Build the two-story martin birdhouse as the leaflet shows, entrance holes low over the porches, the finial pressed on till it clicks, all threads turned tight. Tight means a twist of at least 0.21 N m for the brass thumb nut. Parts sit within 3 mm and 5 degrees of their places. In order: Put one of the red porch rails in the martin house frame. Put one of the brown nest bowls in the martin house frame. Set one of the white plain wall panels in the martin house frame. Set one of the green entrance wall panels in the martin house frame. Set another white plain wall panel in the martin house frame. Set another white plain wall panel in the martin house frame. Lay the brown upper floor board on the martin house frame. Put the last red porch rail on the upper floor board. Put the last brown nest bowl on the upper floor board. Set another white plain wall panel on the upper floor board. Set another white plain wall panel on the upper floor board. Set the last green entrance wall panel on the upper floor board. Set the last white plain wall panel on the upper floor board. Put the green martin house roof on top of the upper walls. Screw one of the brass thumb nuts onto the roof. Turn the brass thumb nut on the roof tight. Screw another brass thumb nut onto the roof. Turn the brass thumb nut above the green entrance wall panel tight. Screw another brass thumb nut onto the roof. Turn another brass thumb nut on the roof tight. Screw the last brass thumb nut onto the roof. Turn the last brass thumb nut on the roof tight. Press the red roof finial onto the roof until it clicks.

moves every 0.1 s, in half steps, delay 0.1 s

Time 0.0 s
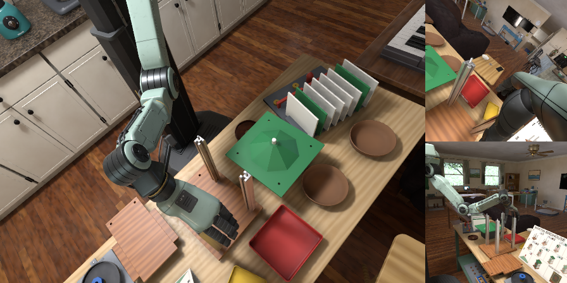C558 R468657292500600500586500449115t519487648i527625649m505626650r484626645e435631383

hold
R504496504500502500500t500503501i500496501m500496500r500496500
R510492508500504500500t500507501i500493501m500493500r500493500
R525484517500506498500t500510501i500491500m500490500r500490500
R539474528500512498500t500511500i500490500m500489500r500490500
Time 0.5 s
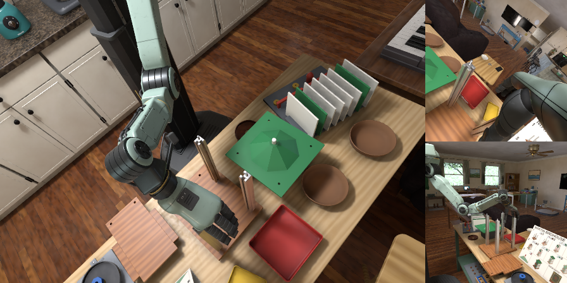C558 R471655294501600500585499447105t520494649i527617650m505619650r484619645e436632385

R554464542500518498500t500510500i500490500m500489500r500489500
R566456553500522496500t500510500i500490500m500489500r500489500
R575454561500524494500t500511500i500490500m500489500r500489500
R581456564498526494500t500511500i500489500m500489500r500489500
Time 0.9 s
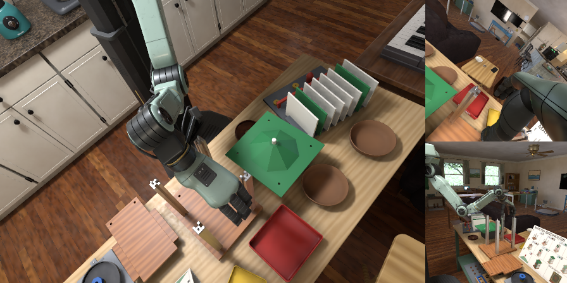C558 R485646305504600499575497434078t520507649i527604650m505605650r484605645e443638392

R585464566496528492500t500511500i500489500m500489500r500489500
R585476566496528492500t500510500i500489500m500489500r500489500
R577488557496524492500t500510500i500489500m500489500r500489500
R566496545494520492500t500509500i500489500m500489500r500489500
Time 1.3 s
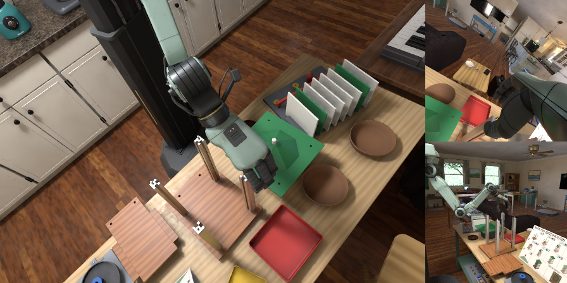C558 R501640317508600494560491421055t520519649i527592650m505592650r484593645e450642401

R547502532494514494500t500509500i500489500m500489500r500489500
R529504519496508496500t500510500i500494500m500490500r500490500
R514502509498504498500t500510500i500494500m500495500r500495500
Rt500500499i500498500m500499500r500497500
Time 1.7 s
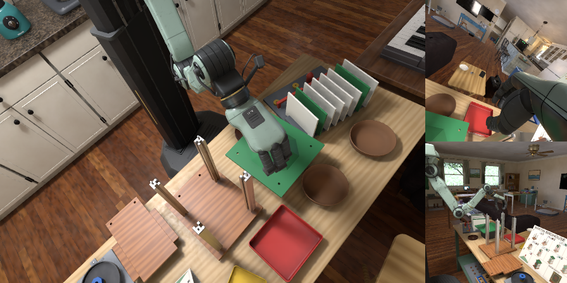C558 R510640323511599489552485416029t520532649i527580650m505578650r484579646e454646409

Rt501510497i500490498m500496499
Rt500501500i500498500m500498500
Rt500505499i500497499m500498499r500499500
Rt501518495i500490497m500494498 B498500503
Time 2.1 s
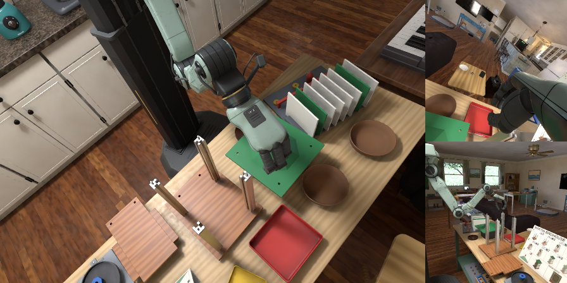C558 R510641324511599489552485416021t520536648i527575650m505576650r484578646e454646409

Rt500499500i500502500m500501500 B493500510
Rt500504500i500498500m500499500 B485500520
R498498504t499490503i500508502m500504501 B478499531
R498496506i500504501m500502501 B471499541
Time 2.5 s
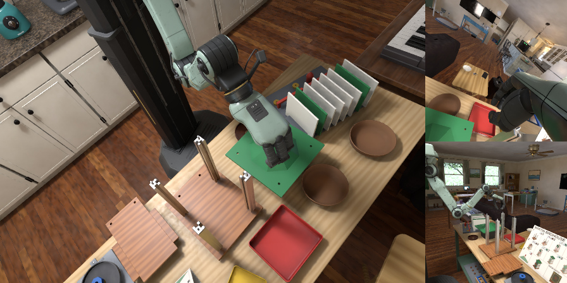C558 R514641332511599490557486419014t520541647i527573649m505575649r484577645e452646415

B465498548
B461498554
B458498558
R500500500 B456498561
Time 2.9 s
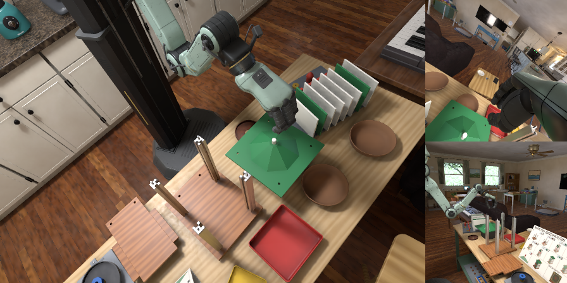C558 R518641358513599492569485429021t519536648i527577650m505577650r484577645e444646429

B456497562
B457497561
B460498555
R500500498 B463498549
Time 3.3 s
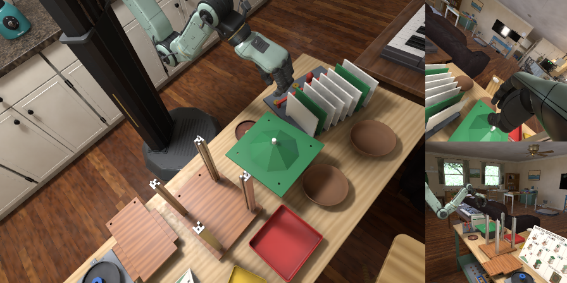C558 R519640387514599494581485443022t519536648i527577650m505577650r484577645e433646443

B468498544
B474499536
B482499524
R502502498 B489499514
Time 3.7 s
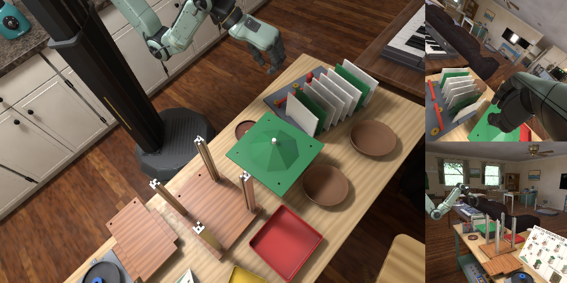C558 R516640405515599496587485453022t519536648i527577650m505577650r484577645e425646451

R502502496
R502502496
hold
hold
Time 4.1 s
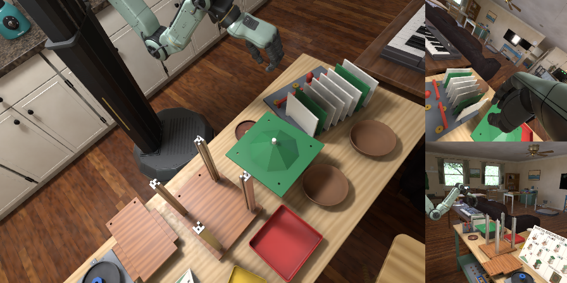C558 R516641405515599496587485453022t519536648i527577650m505577650r484577645e424646451

hold
hold
hold
hold
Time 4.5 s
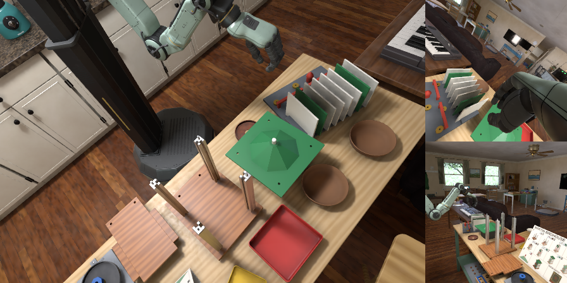C558 R516640405515599496587485453022t519536648i527577650m505577650r484577645e424646451

R500504500
R500514500e500516500
R500528500e502530500
R500540500e500540500
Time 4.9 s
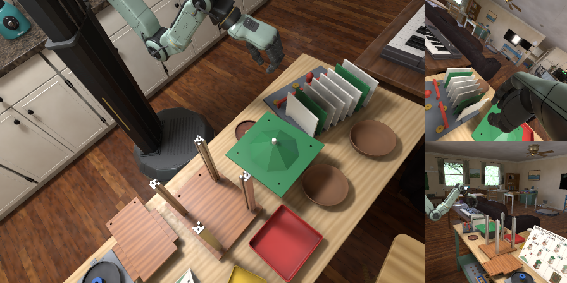C558 R516644405515599496587485453022t519536648i527577650m505577650r484577645e424649451

R500550500e496544502
R500552500e494546504
R500544500e498542502
R500538500e500540500
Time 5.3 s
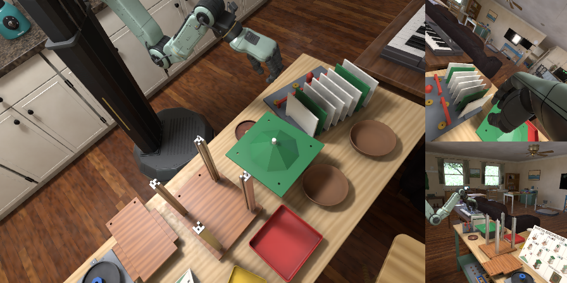C558 R516655405515599496587485453022t519536648i527577650m505577650r484577645e423659452

R500540500e500540500
R500540500e500540500
R500540500e500540500
R500536500e502540500
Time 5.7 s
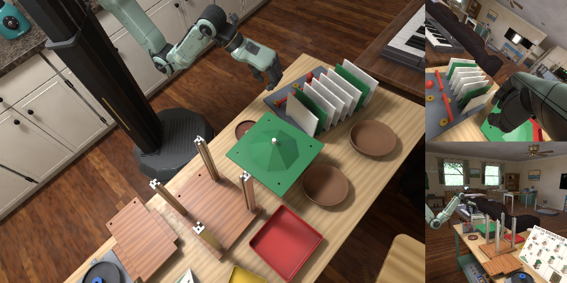C558 R516664405515599496587485453022t519536648i527577650m505577650r484577645e423668452

R500538500e502540500
R500540500e500540500
R500540500e500540500
R500536500e502540500
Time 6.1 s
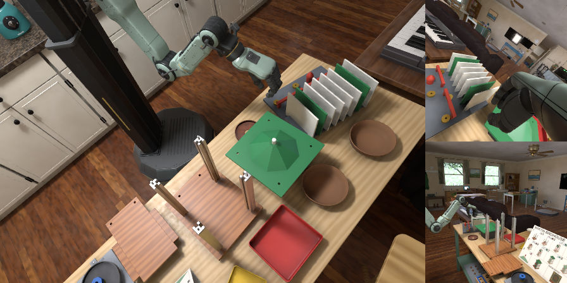C558 R516673405515599496587485453022t519536648i527577650m505577650r484577645e423676452

R500526500e508536496
R500514500e506522496
hold
hold
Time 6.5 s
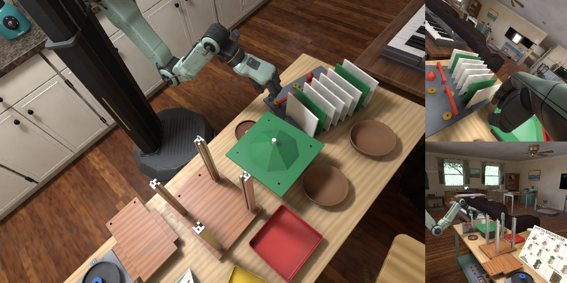C558 R516676405515599496587485453022t519536648i527577650m505577650r484577645e424681451

hold
hold
R500502502
R504506510500504498500
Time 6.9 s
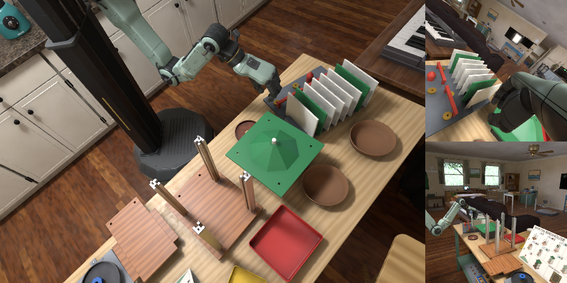C558 R516676405515599496587485453022t519536648i527577650m505577650r484577645e424681451

R511510522498508496500
R524518539496516492500
R536526554496524490500
R545538572493530488500
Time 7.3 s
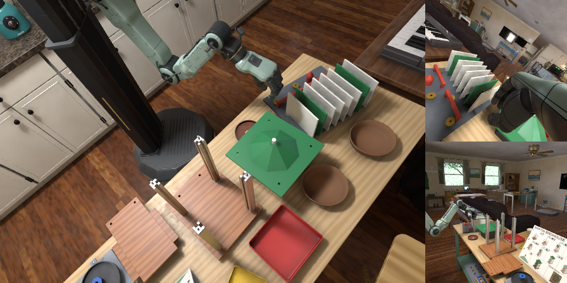C558 R520679411518598493582481446022t519536648i527577650m505577650r484577645e423683456

R552544584491534486500
R560552583489536484500
R565558575491538484500
R564558553493534488500
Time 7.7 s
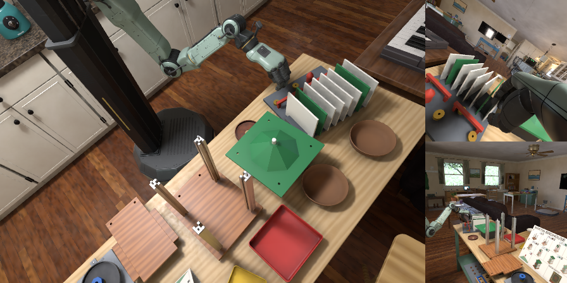C558 R532689428525595482562470428022t519536648i527577650m505577650r484577645e421686469

R561554529496528490500
R547542512498520492500
R530524505500512496500
R514510499500506498500
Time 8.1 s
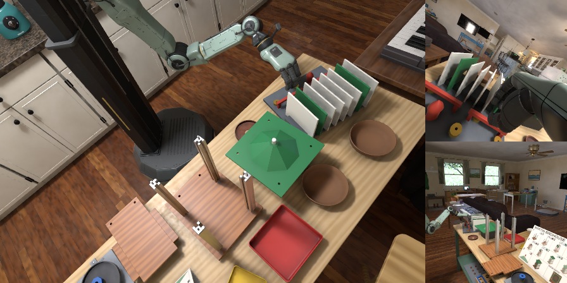C558 R544700434526593473544464418022t519536648i527577650m505577650r484577645e429682475

R504504500
hold
hold
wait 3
R502508496
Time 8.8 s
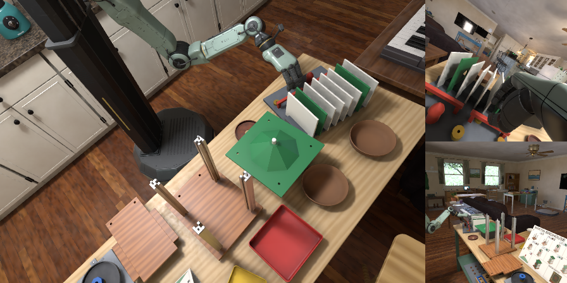C558 R545700434527593473543464418022t519536648i527577650m505577650r484577645e430682475

R504518492502502500500
R505532488
R507542486
R503544488
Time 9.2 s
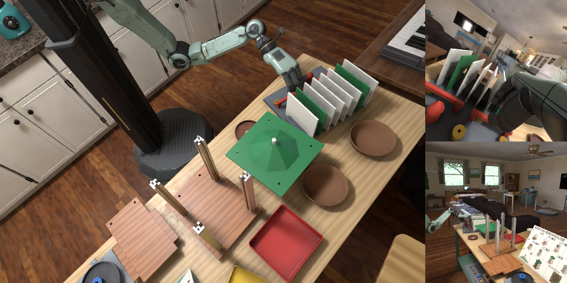C558 R546704432526593474543464417022t519536648i527577650m505577650r484577645e430682474

R502538494
R500530498
R500522500
R500512500
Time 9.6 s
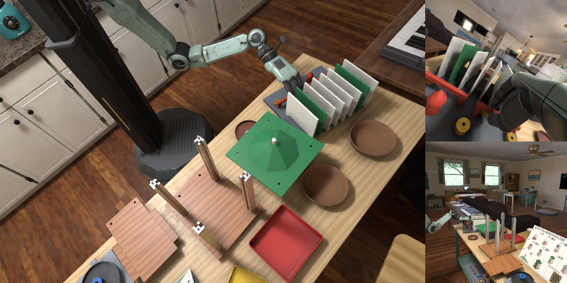C558 R546713430526593474543464417022t519536648i527577650m505577650r484577645e429683474

hold
hold
hold
Rt500502501i500497500m500496500r500496500
Rt500504501i500495500m500495500r500495500
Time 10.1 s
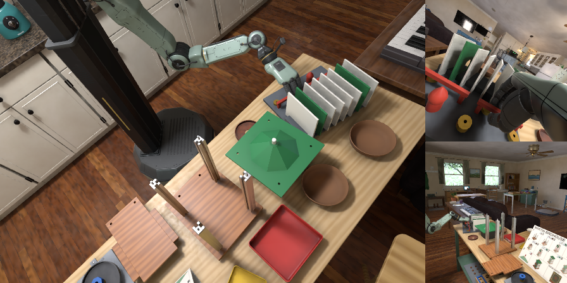C558 R546714430526593474543464417021t519536648i527576650m505576650r484576646e429683474

Rt500504500m500495500r500495500
Rt500506500i500495500m500495500r500495500
Rt500506500i500495500m500495500r500495500
Rt500500499i500495500m500495500r500499500
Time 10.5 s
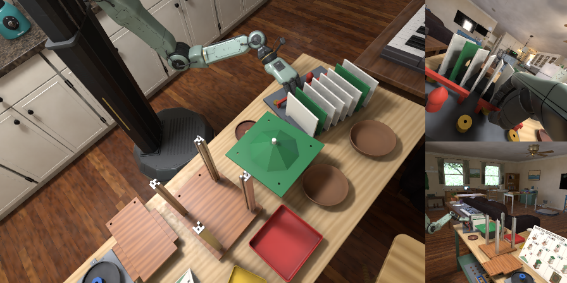C558 R546714430526593474543464417011t519540650i527570650m505570650r484571646e429683474

Rt500504499i500499500m500499500r500499499
Rt501509498i500498499m500499499r500498499
Rt501514496i500496498m500499498
Rt501514496i500494498m500497498
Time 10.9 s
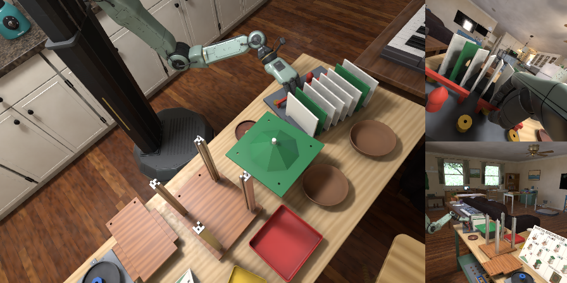C558 R546714430526593474543464417010t519541649i527570650m505570650r484571646e429683474

hold
Rr501497499
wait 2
R500490500
R500478500
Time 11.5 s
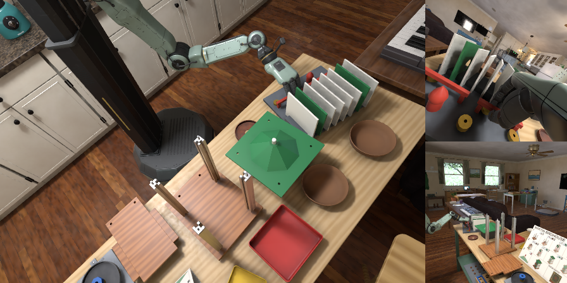C558 R546714430526593474543465417009t519541649i528569650m505570650r484570646e429683474

R500470500
R496466500i499493498m500496499
R480458505496494500500
R460450508492488500500
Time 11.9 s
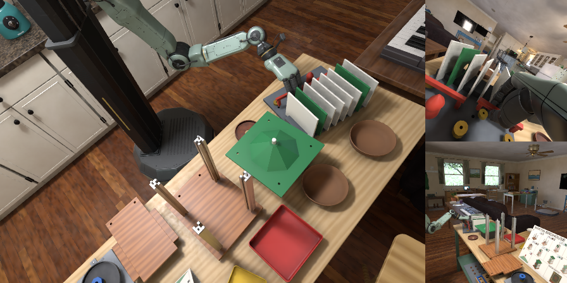C558 R545707430527593474543464417007t520543649i527569650m505569650r484569645e428683474

R438446499492484500500
R423446485492482498500
R414452460494484498500
R411456436500488500500
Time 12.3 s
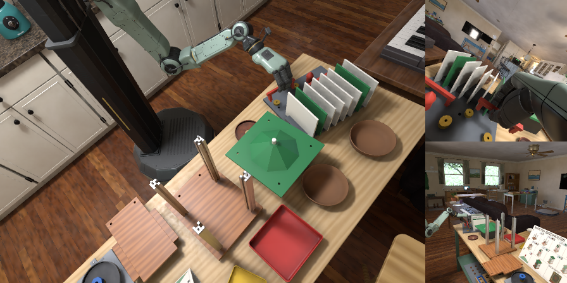C558 R534697430530591472552459425006t520543648i527569650m505568650r484568645e417688474

R410464420504490500500
R412470414504494500500
R412476414506496500500
R410482414506498500500
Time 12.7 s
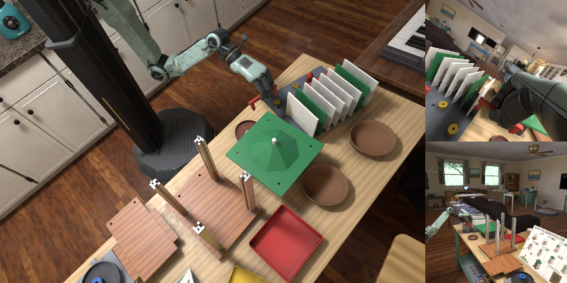C558 R514688414533591476557460428006t520544648i527568650m505568650r484568645e404691470

R410490414506500500500
R408496416506500502500
R406500416504502502500
R406504418504502502500
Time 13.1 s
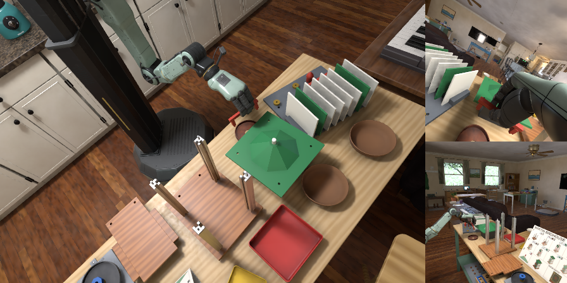C558 R492686393534592482559464427005t520545648i527568650m505568650r484568645e395693466

R404512422504502502500t500509497i500493497m501495498
R403518424504502502500
R401522428504500504500
R401524430504500504500
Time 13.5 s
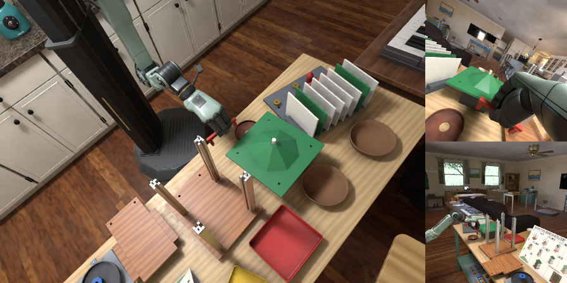C558 R470689376533593485559467426005t520544648i527567649m505568650r484568645e390693464

R405530430504500506500
R407536428506496508500
R416540422509490512500
R432542415509486516500
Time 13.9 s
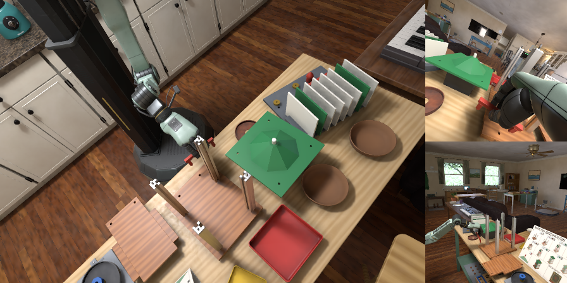C558 R452695362530595489561472426006t519543648i527568649m505568650r484568645e389692459

R454540420509484518500
R475534431507484518500
R490522450505488514500
R495512470502494510500
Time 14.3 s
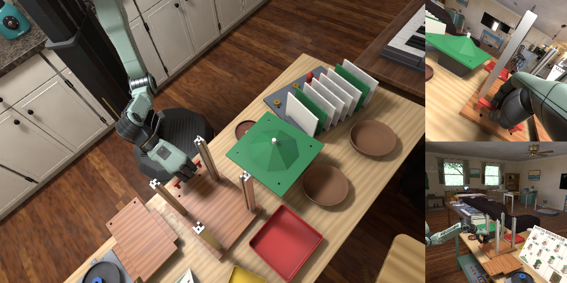C558 R440705344519598499573486434007t519542649i527568650m505568650r484568645e390686437

R497504486500498506500
hold
R502498500498500500500
hold
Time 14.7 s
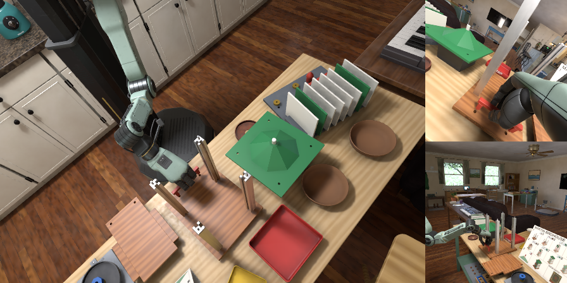C558 R439706341515599501575489435007t519542649i527568650m505568650r484568645e390685435

hold
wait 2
R500502500500500502500
R500504500502500504500i500494498m500497498
R500506500504500504500
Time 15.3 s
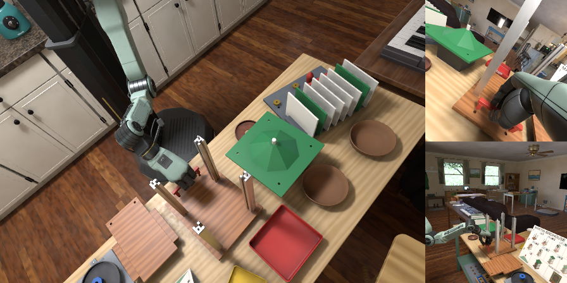C558 R440706341514599500575489435007t519542649i527568650m505568650r484568645e390684435

R502508500506500504500
R502510500504500506500
R500512500504500504500
R500512500502500502500
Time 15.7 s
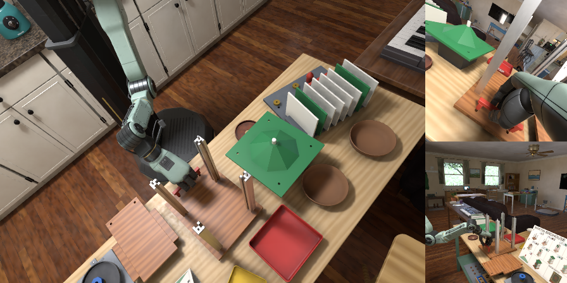C558 R440708341511599504576494435007t519542649i527569650m505568649r484568645e391684433

R500512500
R500512500
R500512502
hold
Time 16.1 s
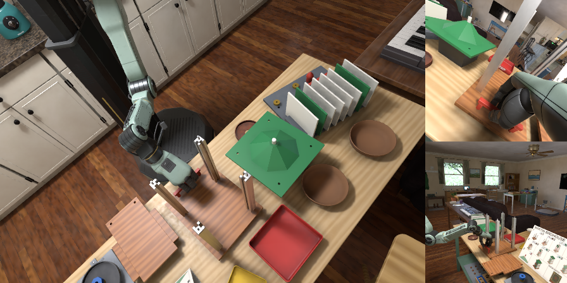C558 R440711341511599505576495435007t519542649i527569650m505568649r484568645e391684434

hold
hold
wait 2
Rt500506499i500497499m500498500
Rt501500500i500499500m500499500
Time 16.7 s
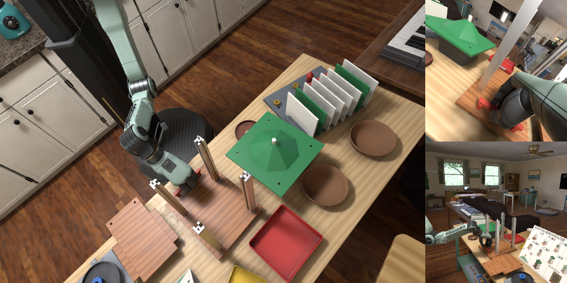C558 R440711341511599505576495435008t519542649i527569650m505568650r484568645e391684434

Rt500499500i500501500m500501500r500501500
hold
Rt500500499i500501500m500502500r500502500
Rt500499500i500502500r500502500
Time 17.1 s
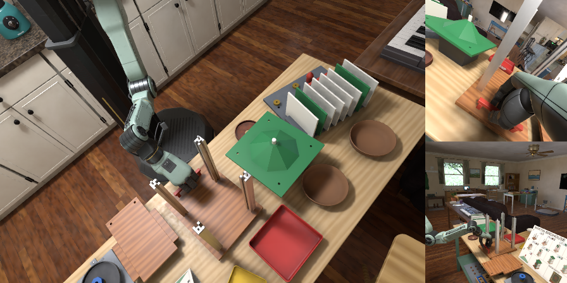C558 R440711341511599505576495435011t520540649i527570650m505570650r484569645e391684434

Rt500495500i500505500m500505500r500506500
Rt500494500i500507500m500507500r500508500
hold
Rt500498500
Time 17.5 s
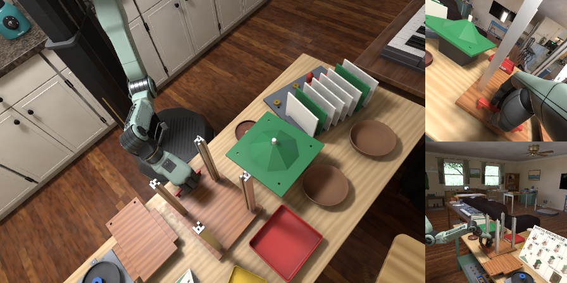C558 R440711341511599505576495435023t520535649i527577650m505576650r484577645e391684434

hold
Rm500501500r499501500
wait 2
R498490502
R494476504
R492458506
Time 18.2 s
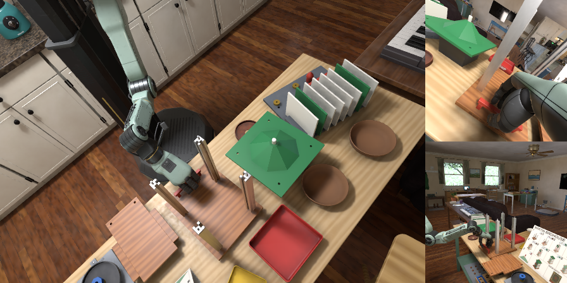C558 R440710341511599504576495435025t520534649i527578650m505578650r483578645e391684434

R492442506500502500500
R494426504498508498500
R498412500496514496500
R504396498496518494500
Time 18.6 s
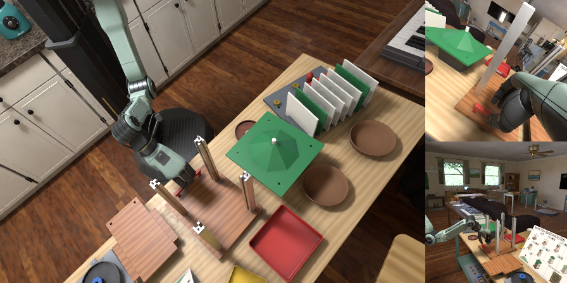C558 R438696342512599502573493432025t520534649i527578650m505578650r483578645e391683431

R508384496494522494500
R512378495492524494500
R516376499492526492500
R522376501490526492500
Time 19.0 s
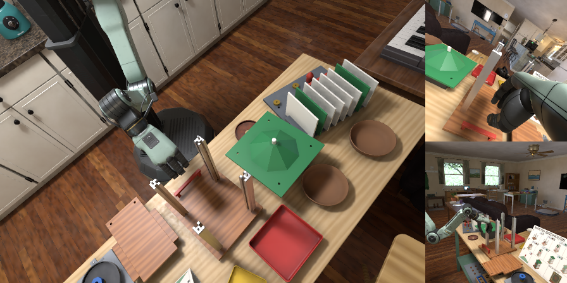C558 R440670341517598494559485421025t520534649i527578650m505578650r483578645e395678424

R532380503490526494500
R546388508490524496500
R563400515490522498500
R583422522490518500500
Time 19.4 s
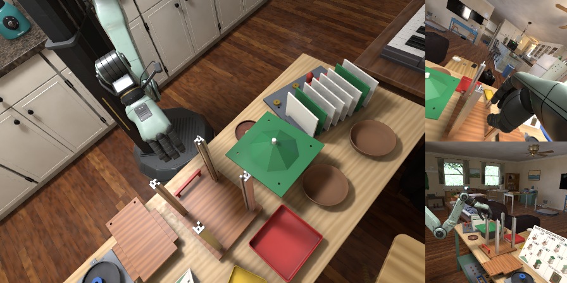C558 R447647342519597484544477413025t520534649i527578650m505578650r483578645e403672417

R598446532490516500500
R610474539492512502500
R616496545494508502500
R614514551496504504500
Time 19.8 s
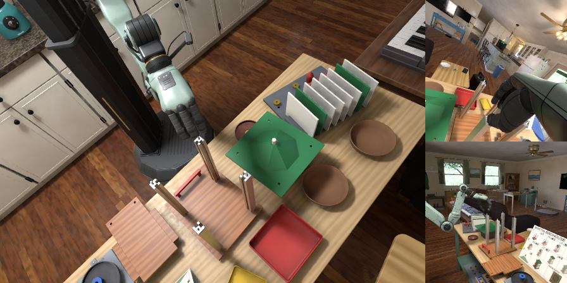C558 R470634349516596475532471410025t520534649i527578650m505578650r483578645e426665421

R612524553496502504500
R609534557496502502500
R605540559496502502500
R601546564
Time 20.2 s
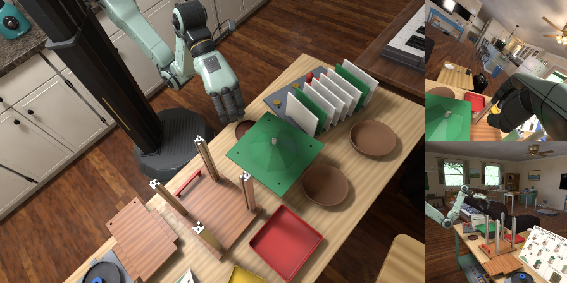C558 R495640361512595472530470410025t520534649i527578650m505578650r483578645e438667435

R597548566498500502500
R591550568498500502500
R587552572498500502500
R583554574498502502500
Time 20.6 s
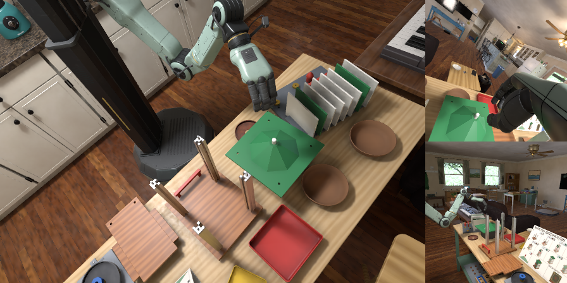C558 R515651376510595471530469410025t520534649i527578650m505578650r483578645e444668447

R577554575498502502500
R561548567498502500500
R546538554500502500500
R530526537
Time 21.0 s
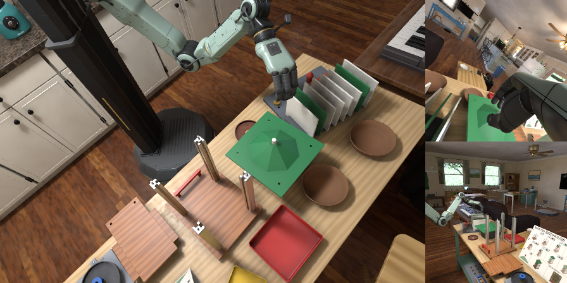C558 R531662391508595469529468410025t520534649i527578650m505578650r483578645e447668457

R517516523500500500500
R509508512
hold
hold
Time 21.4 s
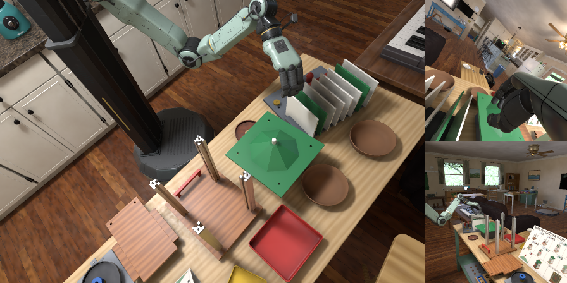C558 R534665396507595469529468410025t520534649i527578650m505578650r483578645e448668459

hold
hold
B501500500
B506500507
